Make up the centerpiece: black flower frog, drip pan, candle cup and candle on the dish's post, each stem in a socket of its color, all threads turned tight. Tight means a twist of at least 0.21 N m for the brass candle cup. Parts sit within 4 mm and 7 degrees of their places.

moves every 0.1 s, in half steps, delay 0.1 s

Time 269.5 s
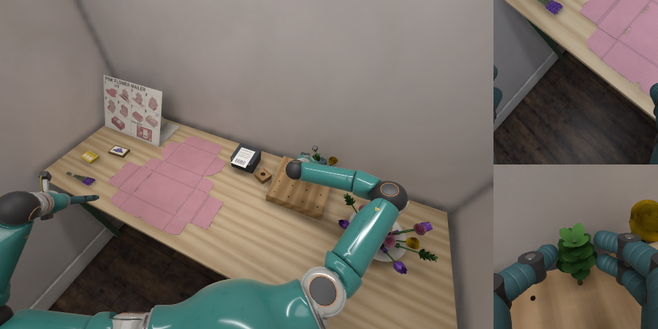C550 R573693419555550567577500436031t500476646i512523646m488526647e598642337 L357650343468576556595522523126t500575645i512426647m488426647e347656262

Ri500495500
Rt500503499i500499500m500499500
Rt500506498i500499499m500497499
R500492500
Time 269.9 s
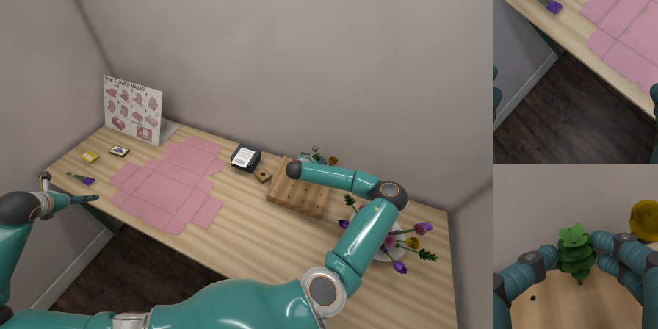C550 R573693419555550567577500436030t500476646i512521647m488526647e598642337 L357650343468576556595522523126t500575645i512426647m488426647e347656262

R500476500t500504499i500498499
R501450498
R501420498501502503500i500497500
R502414487509510516500
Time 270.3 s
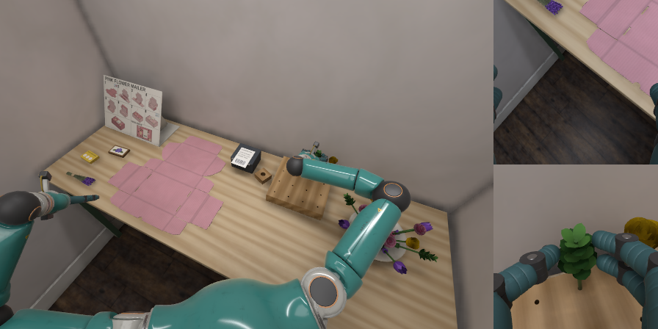C550 R573685419555550567577500436029t500478645i512521646m488526646e599641335 L357650343468576556595522523126t500575645i512426647m488426647e347656262

R505432465521526536500
R509456445531538553500
R513468436538546561500
R518476435539552563500
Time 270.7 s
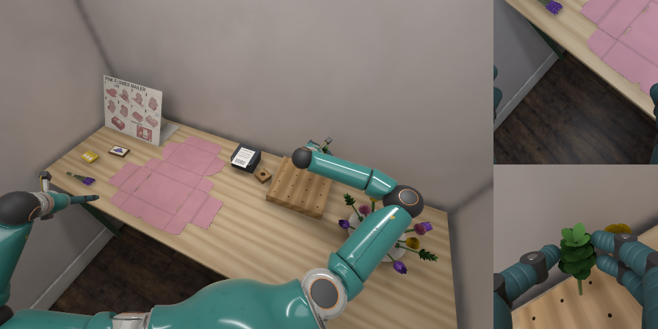C550 R574672410553555565558533425028t500478645i512521647m488525646e603637330 L357650343468576556595522523126t500575645i512426647m488426647e347656262

R523482438538554565500
R525486442539556566500
R529490444539560566500
R532492449538564565500
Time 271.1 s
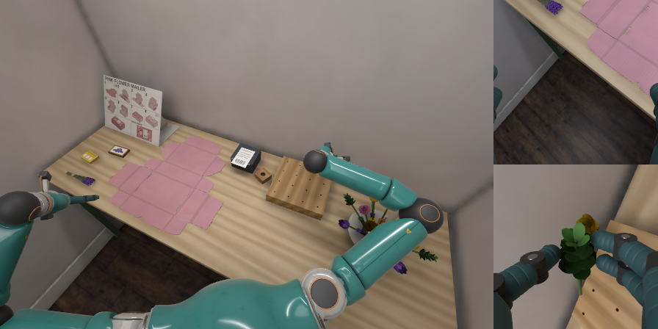C550 R579668397550562561501569428028t500478645i512521647m488525646e610638319 L357650343468576557595522523126t500575645i512426647m488426647e347656262

R536494455536564564500
R538496458536566564500t500502500i500497499
R540498460537570562500
R541500465536572561500
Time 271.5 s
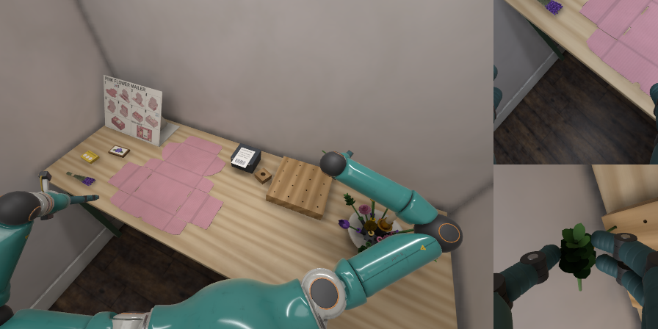C550 R588667386546571554432567470027t500478645i512521647m488525646e617639306 L357650343468576557595522523126t500575645i512426647m488426647e347656262

R543502469534572560500
R547504474532576559500e516516460
R549504475531578558500
R548506480532578556500
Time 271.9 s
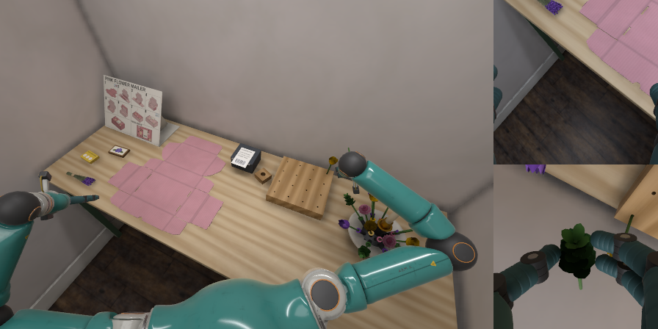C550 R596668380542577549409536521027t500478646i512521647m488525646e620641298 L357650343468576557595522523126t500575645i512426647m488426647e347656262

R551508482530580555500
R552508485528582551500
R552510487526584550500
R550510491525584549500e505512482
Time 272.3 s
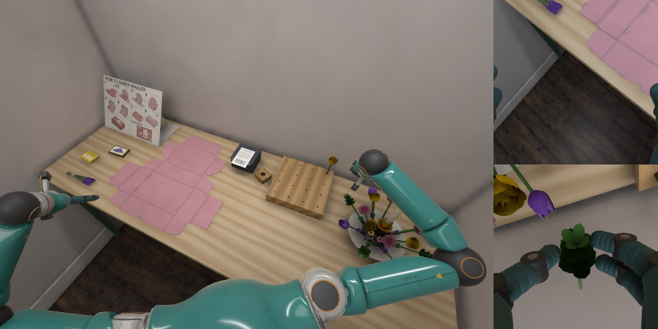C550 R607669377537583542433492574027t500478646i512520647m488525646e622644291 L357650343468576557595522523126t500575645i512426647m488426647e347656262

R552510492524584546500e505514486
R552512495524586543500e504510488
R554514496522588542500e502506489
R554514496520588541500e501502496
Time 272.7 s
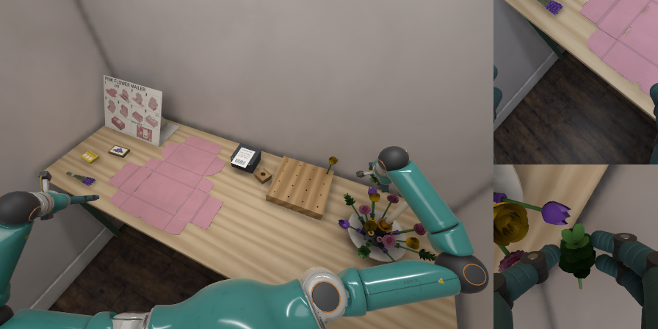C550 R619672375532588535497464593027t500478646i512520647m488525646e623646288 L357650343468576557595522523126t500575645i512426647m488426647e347656262

R554514499519588540500e500502500
R556514500518590537500e501504503
R557514503517590536500
R557516503516592533500
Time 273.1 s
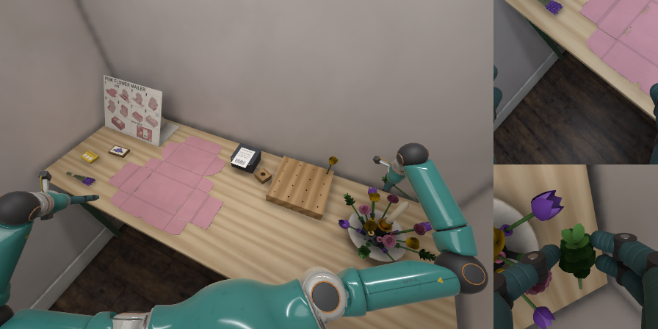C550 R630675375526592528564462567027t500478646i512520647m488525646e623647288 L357650343468576557595522523126t500575645i512426647m488426647e347656262

R559520502513592531500
R561520503511592530500
R561518503511590527500
R561520503509590526500
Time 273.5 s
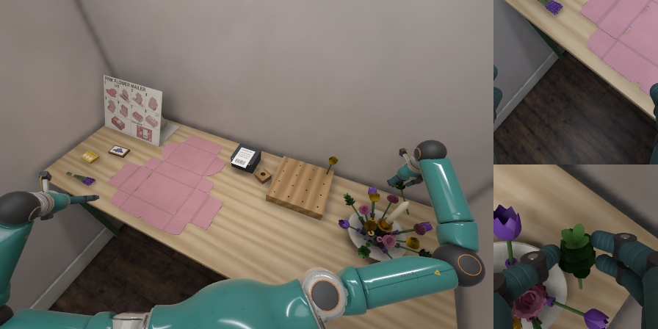C550 R643679375520596521597478507027t500478646i512520647m488525646e622645291 L357650343468576557595522523126t500575645i512426647m488426647e347656262

R564524503506592523500
R560526500505588521500
R554526496505580518500
R539522493504562512500
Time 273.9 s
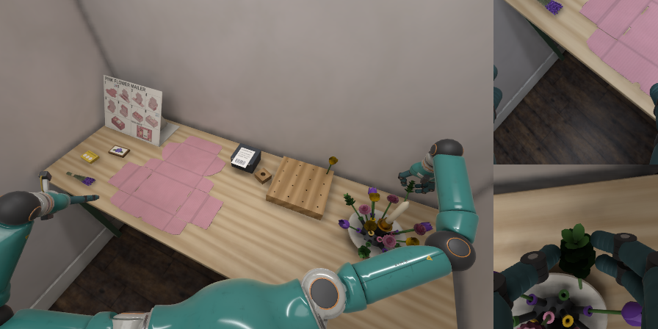C550 R658685375514598513579497439027t500478646i512520647m488525646e620643300 L357650343468576556595522523126t500575645i512426647m488426647e347656262

R517514492501538506500
R503508495499518502500
R499504497500506500500
hold
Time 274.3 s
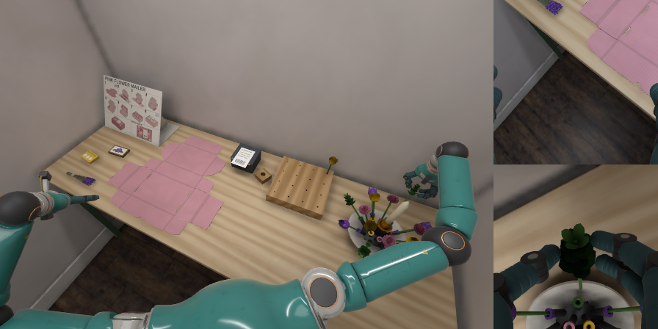C550 R660687374513599511566500425027t500478646i512520647m488525646e619643301 L357650343468576557595522523126t500575645i512426647m488426647e347656262

hold
hold
R494500498499500502500
R489502495
R482502490498500503500
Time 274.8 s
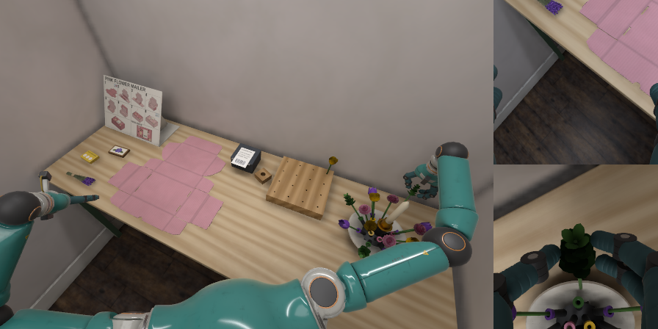C550 R660688374513599511566500425027t500478646i512520647m488525646e619643301 L357650343468576556595522523126t500575645i512426647m488426647e347656262

R479502488498500503500
R479506488498500503500
R482510488e507510483
R485512490499500502500
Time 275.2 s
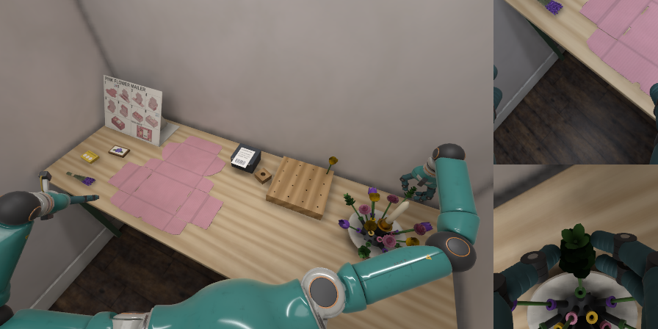C550 R655688371511599509566500425027t500478646i512520647m488525646e620643298 L357650343468576556595522523126t500575645i512426647m488426647e347656262

R491510492
hold
hold
hold
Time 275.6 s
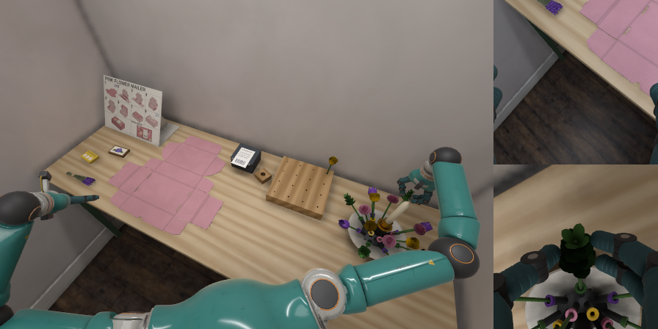C550 R653690370510599509566500425027t500478646i512520647m488525646e621645295 L357650343468576557595522523126t500575645i512426647m488426647e347656262

R497504498
R492508494
R488512489
R486514488
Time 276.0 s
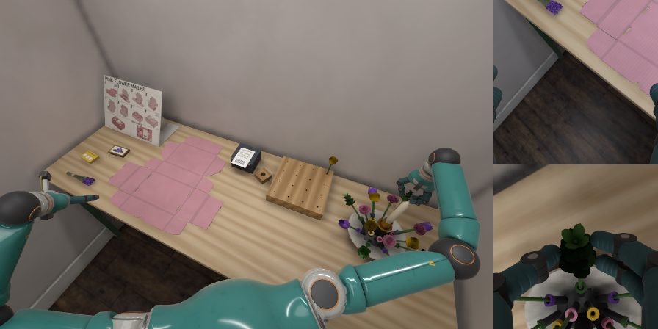C550 R653691369510599509566500425027t500478646i512520647m488525646e621645294 L357650343468576556595522523126t500575645i512426647m488426647e347656262

R488514489
R491512492
hold
R498502499
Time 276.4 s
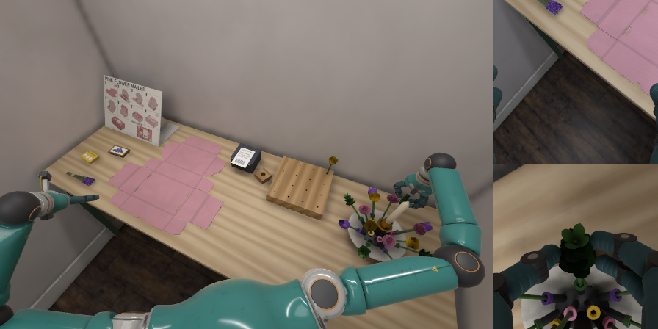C550 R650694367510599509566500425027t500478646i512520647m488525646e622646290 L357650343468576556595522523126t500575645i512426647m488426647e347656262

hold
hold
R500498500m500499500
Rt500501500i500499500
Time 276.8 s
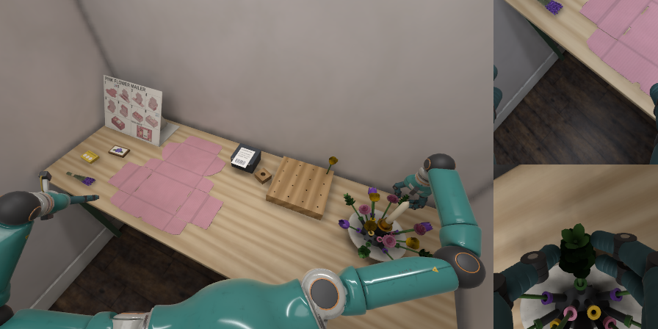C550 R650694367510599509566500425027t500478646i512520647m488525646e622646290 L357650343468576556595522523126t500575645i512426647m488426647e347656262

R500498500t500499500i500501500m500501500
R500496500t500498500i500502500m500503500
R499484497t500496500i500504500m500504500
R495468497t500495500i500505500m500505500
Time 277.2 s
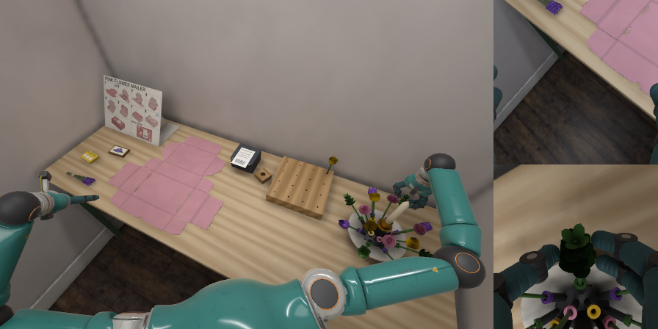C550 R650694367510599509566500425029t500477646i512522647m488526646e622646290 L357650343468576556595522523126t500575645i512426647m488426647e347656262

R491446496500496500500t500490500i500511500m500509500
R483432503498490499500i500509500m500506501
R461434524496476499500m500502501
R437446546493460500500
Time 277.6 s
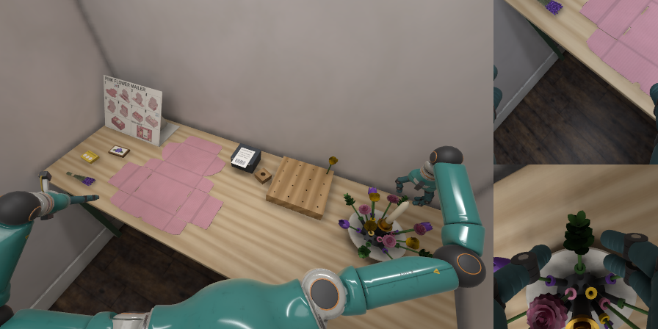C550 R648683366510599509569500427047t500468646i512531647m488533646e622645291 L357650343468576557595522523126t500575645i512426647m488426647e347656262

R423462559491450499500m500499500
R420470564491444499500
R420476564492442502500
R421480565492440502500
